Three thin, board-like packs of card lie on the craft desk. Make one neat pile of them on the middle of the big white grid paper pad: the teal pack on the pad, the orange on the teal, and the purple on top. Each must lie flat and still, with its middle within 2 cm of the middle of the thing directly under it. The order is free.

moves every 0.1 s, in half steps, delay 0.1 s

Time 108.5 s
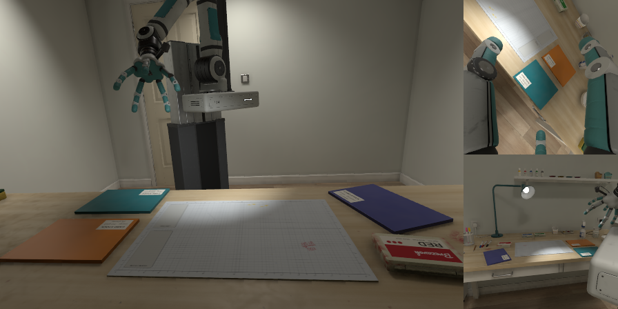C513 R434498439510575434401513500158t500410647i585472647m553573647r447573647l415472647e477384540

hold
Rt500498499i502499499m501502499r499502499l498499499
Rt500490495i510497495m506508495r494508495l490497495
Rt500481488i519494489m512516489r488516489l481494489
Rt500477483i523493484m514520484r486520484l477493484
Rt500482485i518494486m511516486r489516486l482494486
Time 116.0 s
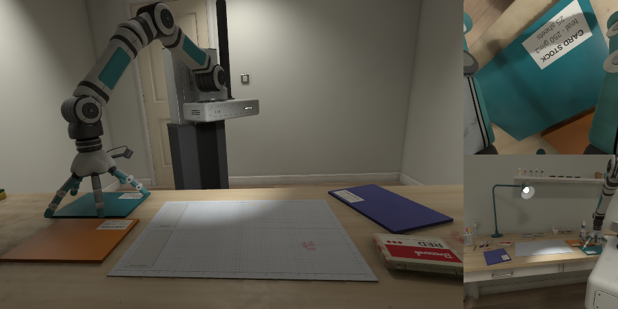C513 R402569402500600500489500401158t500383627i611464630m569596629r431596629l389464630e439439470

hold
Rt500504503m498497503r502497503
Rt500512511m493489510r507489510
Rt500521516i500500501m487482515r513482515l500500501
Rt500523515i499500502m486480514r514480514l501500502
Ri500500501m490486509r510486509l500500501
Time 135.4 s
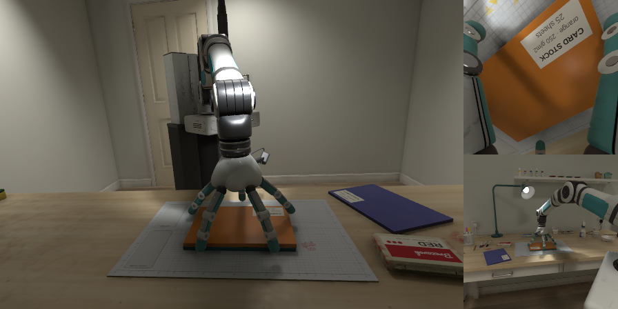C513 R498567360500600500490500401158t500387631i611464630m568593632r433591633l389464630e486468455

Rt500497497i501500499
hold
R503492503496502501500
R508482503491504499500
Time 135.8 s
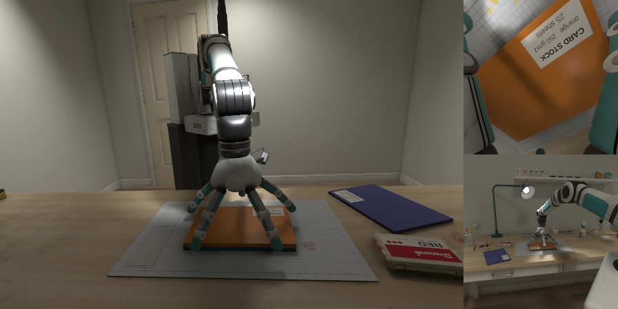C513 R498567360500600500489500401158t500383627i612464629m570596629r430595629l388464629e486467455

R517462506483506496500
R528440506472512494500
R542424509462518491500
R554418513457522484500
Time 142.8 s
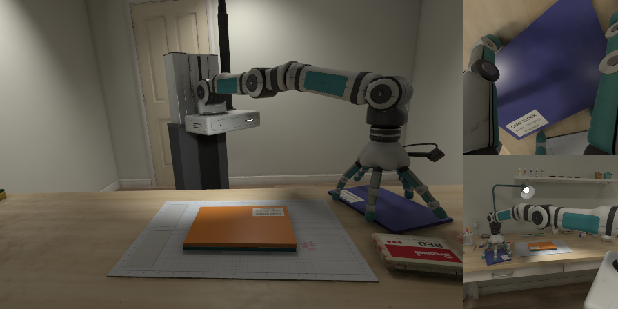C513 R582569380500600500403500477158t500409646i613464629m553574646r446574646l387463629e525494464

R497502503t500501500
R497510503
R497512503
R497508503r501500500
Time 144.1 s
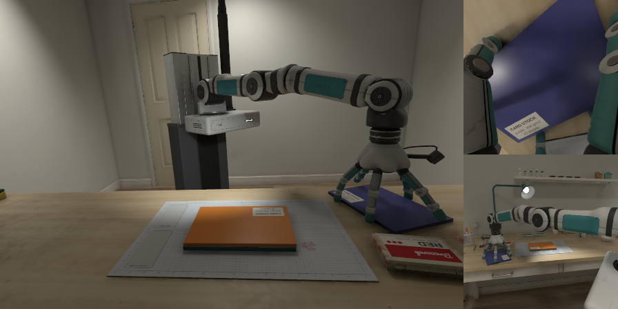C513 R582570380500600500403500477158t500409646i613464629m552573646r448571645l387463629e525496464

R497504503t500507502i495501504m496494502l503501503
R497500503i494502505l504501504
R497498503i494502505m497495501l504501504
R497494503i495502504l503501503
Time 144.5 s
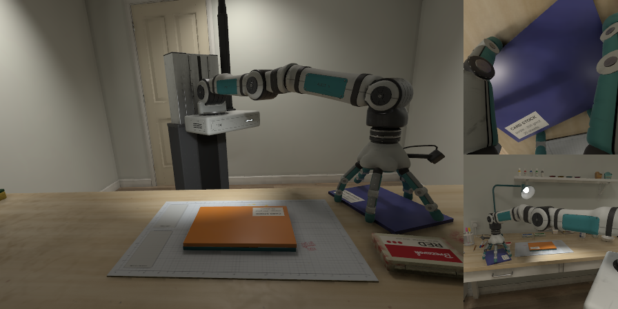C513 R582570380500600500403500477158t500410646i607465634m551571646r449571646l391464632e525495464

R497492503
R496488501i497501503r502495501
R496478501
R494468502
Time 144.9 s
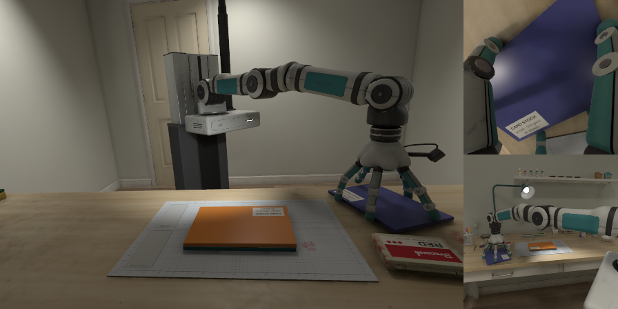C513 R582568380500600500403500477158t500410646i604466637m551571646r449571646l393465634e525494464

R490460502500496500500i502499498
R478458500500492500500
R464460495500486500500
R450464492500482500500
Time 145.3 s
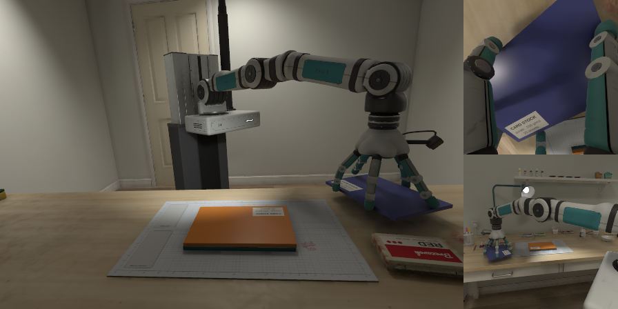C513 R578560380500600500404500471158t500410646i603466638m551571646r449571646l393465634e523482464

R437472488500476500500
R425480484500470500500m499495502r501495502l501500500
R418488483500466500500
R415494482502466499500i504499497l501501501
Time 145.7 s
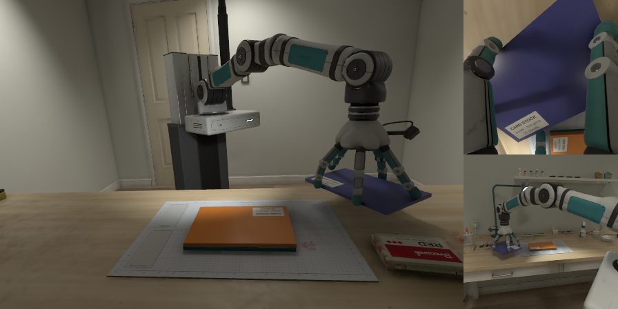C513 R563556376500600500413500451158t500410646i603466638m551571646r448571646l394465635e516470464

R415496482502466499500m499496501l504502503
R415498482500466500500
R415498482500466500500
R415496482500466500500
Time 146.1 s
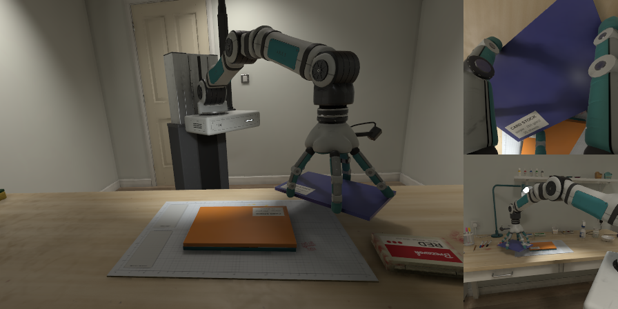C513 R544556372500600500429500430158t500410646i606465635m551571646r449570646l398467638e507464462

R415496482500466500500
R417496481498466501500
R417498481498466501500
R418496483500464500500
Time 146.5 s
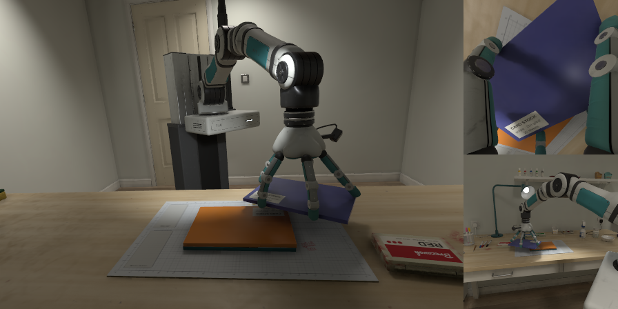C513 R526556367500600500450500414158t500410646i607465635m551571646r449570646l398467638e498461460

R416498483500464500500
R417502481500466500500
R423510483501468502500
R430520485501472502500
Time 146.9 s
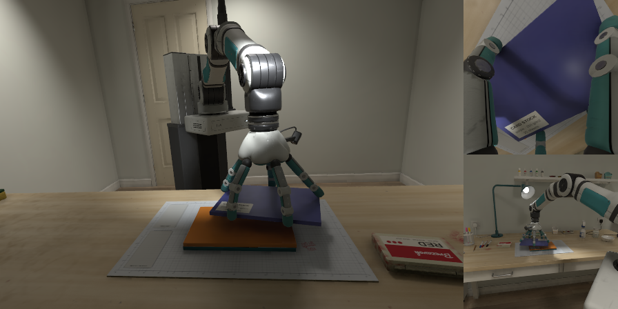C513 R508558363500600500474500403158t500410646i607465635m551571646r449570646l398467638e490462458

R442524488500476500500
R457524493500482500500
R473518496498488501500
R487512499
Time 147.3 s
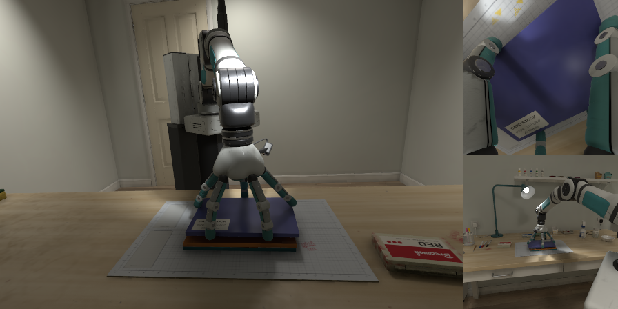C513 R498563361500600500489500401158t500410646i607465635m551571646r449570646l398467638e486465456

R494506502
R498504501500500500500
R501502502
hold
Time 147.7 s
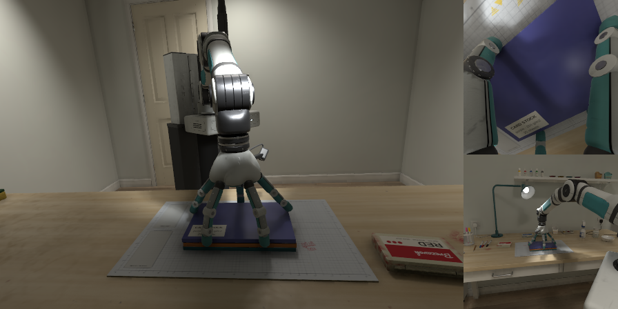C513 R497565360500600500489500401158t500410646i607465635m551571646r449570646l398467638e486467455

hold
R499496503
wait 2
R501496502
R503496501
hold
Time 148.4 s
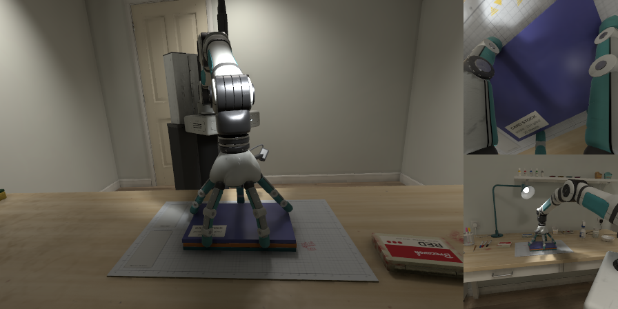C513 R497565360500600500489500401158t500410646i607465635m551571646r449570646l398467638e486467455

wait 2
R501498502t500505501m501497500r500497500
Rt500495497i502499498m506505497r495505497l497499497
Rt500486492i504499496m512516491r488516491l493497494
Rt500480488i506498494m515521486r485521486l491497492
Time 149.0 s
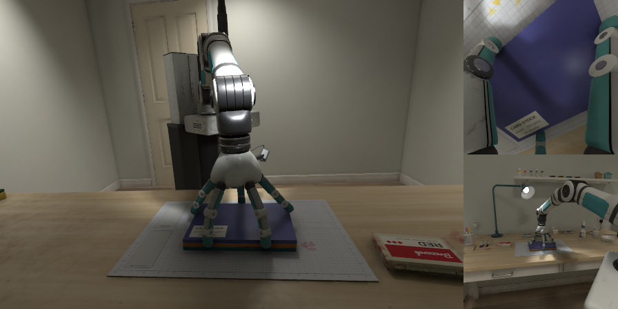C513 R498565360500600500489500401158t500408644i607465635m554573645r446573645l397467637e486467455

Rt500479485i508497492m513520485r487520485l492497493
Rt500486489
hold
Rt500497497
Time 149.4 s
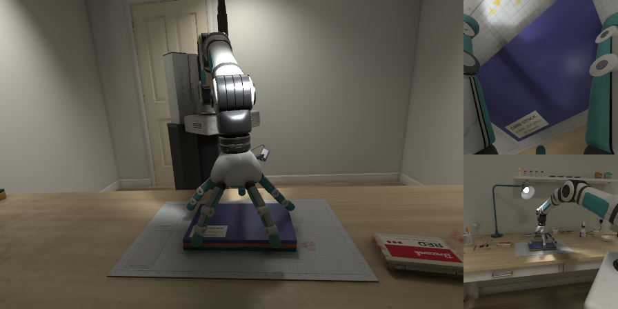C513 R498565360500600500489500401158t500385629i610464631m569595630r432595630l388464629e486467455

hold
R500490504497498499500
R500476504491498499500
R498452505481500497500
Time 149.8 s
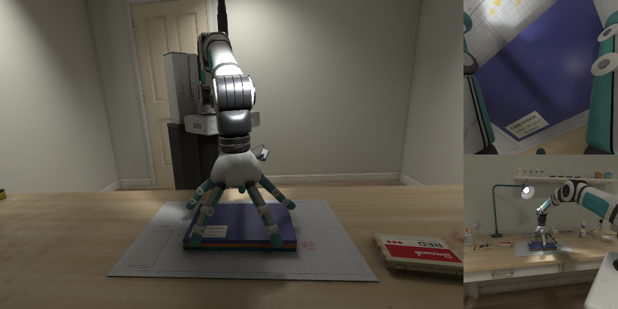C513 R498564360500600499490499400158t500383627i611464631m569596629r431595629l388463629e486463457

R499430509471500496500
R499412513462500496500
R500404515455500494500
R498404516450500494500
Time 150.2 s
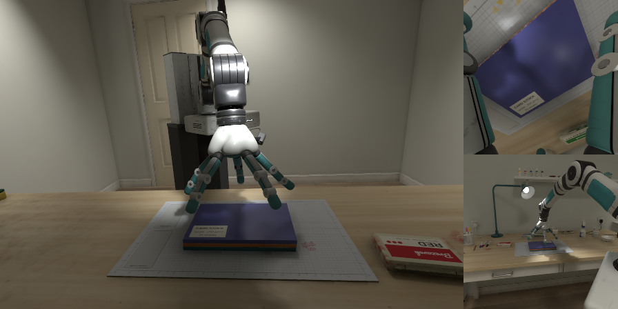C513 R497548361503597474490475404158t500383627i611464631m570596629r431595629l388463629e484440471

R498412516448500494500
R500428515450500494500
R500448515450500494500
R497464514455500494500
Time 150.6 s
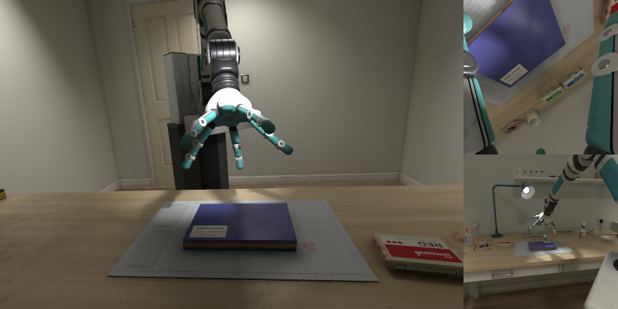C513 R497530363507579440488441420158t500383627i611464631m570596629r431595629l388463629e482425488

R498474511466500494500
R497482508477500496500
R498492505489500498500
R500496504496500500500
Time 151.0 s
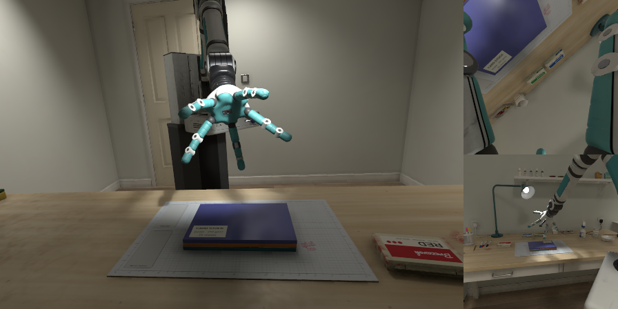C513 R497525365510563423485425436158t500383627i611464631m570596629r431595629l388463629e481422492

hold
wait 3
R498498501
R498500501
hold
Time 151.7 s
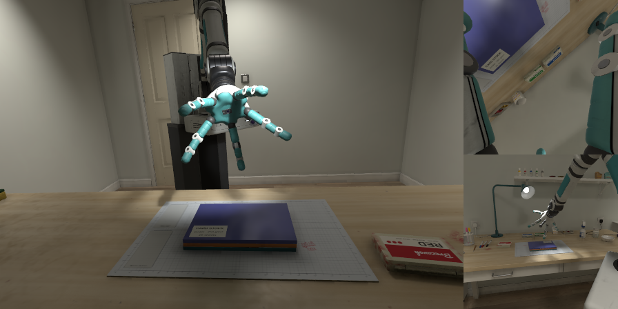C513 R497525365510563423485424437158t500383627i611464631m570596629r431595629l388463629e481422492

R498498501
hold
hold
hold
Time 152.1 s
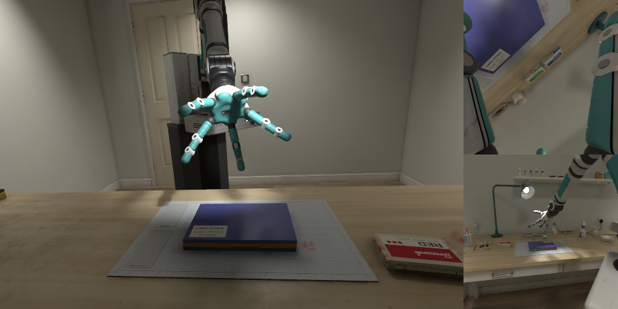C513 R497525365510563423485424437158t500383627i611464631m570596629r431595629l388463629e481422492

hold
hold
hold
hold
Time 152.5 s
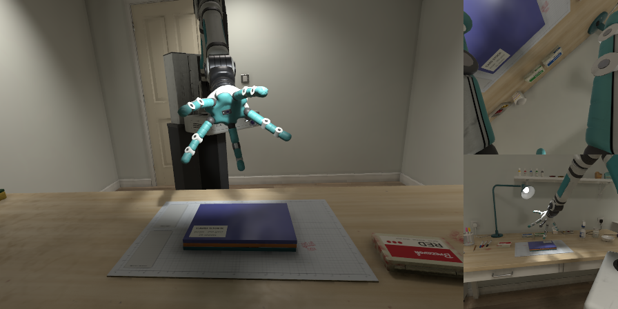C513 R497525365510563423485424437158t500383627i611464631m570596629r431595629l388463629e481422492

done
